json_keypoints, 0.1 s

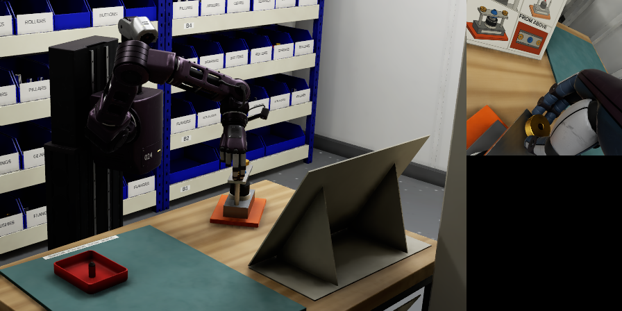R 488 -230 125, 0 0 -100, 42 -91 0, 19, tips 12 22 104, 20 54 105, 5 54 105, -8 35 47, -18 35 43. Base. Camera 1176 -1876 759, -37 87 -31, 91 40 4
{"arm": {"points": [488.0, -229.9, 245.4, 480.1, -212.3, 125.4, 496.4, -247.6, 125.4], "thumb": [12.4, 22.2, 104.2], "index": [20.3, 53.7, 105.0], "middle": [4.7, 53.8, 105.0], "ring": [-8.2, 35.4, 47.1], "little": [-18.1, 34.9, 42.8]}, "base": [0.0, 0.0, 0.000]}

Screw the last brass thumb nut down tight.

{"arm": {"points": [487.3, -230.0, 245.7, 482.1, -219.1, 125.7, 492.6, -240.9, 125.7], "thumb": [12.5, 31.9, 101.6], "index": [19.6, 49.2, 103.3], "middle": [4.8, 49.9, 103.3], "ring": [-8.2, 35.4, 46.7], "little": [-17.5, 34.1, 43.3]}}
